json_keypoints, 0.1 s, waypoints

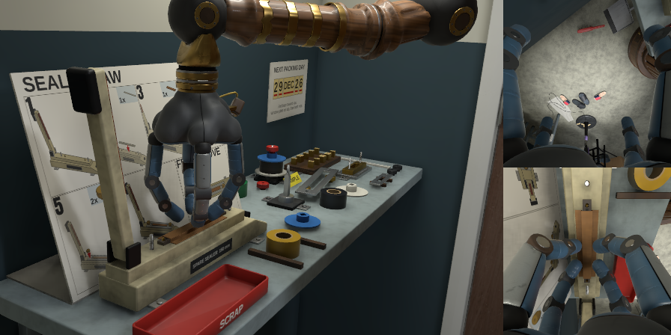R 566 -6 88, 0 0 -100, -53 85 0, 31, tips 0 -25 179, 25 0 179, 0 25 179, -25 0 179. L 679 409 284, 0 0 -100, 0 -100 0, 195, tips 0 110 179, 110 0 179, 0 -110 179, -110 0 179. Base. Camera 270 694 365, 28 -92 -26, -95 -30 5
{"right": {"points": [566.1, -5.5, 207.9, 579.4, -27.2, 87.8, 552.3, 16.2, 87.9], "thumb": [0.0, -25.3, 179.2], "index": [25.3, 0.2, 178.9], "middle": [0.4, 25.5, 179.3], "ring": [-25.5, -0.2, 178.9]}, "left": {"points": [679.0, 409.0, 404.3, 678.7, 301.2, 284.4, 678.8, 516.6, 284.2], "thumb": [0.0, 109.7, 178.9], "index": [109.8, 0.0, 178.8], "middle": [0.0, -109.8, 178.8], "ring": [-109.8, 0.0, 178.8]}, "base": [0.0, 0.0, 0.000]}

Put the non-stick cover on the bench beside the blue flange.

{"right": {"points": [565.4, -5.2, 199.3, 579.2, -26.9, 79.4, 552.2, 15.6, 79.1], "index": [25.0, 0.2, 179.3], "middle": [0.4, 25.4, 179.4], "ring": [-25.1, -0.2, 179.2]}, "left": {"points": [678.8, 408.5, 404.5, 678.6, 300.7, 284.5, 678.7, 516.1, 284.5]}, "base": [0.2, 0.2, 0.000]}
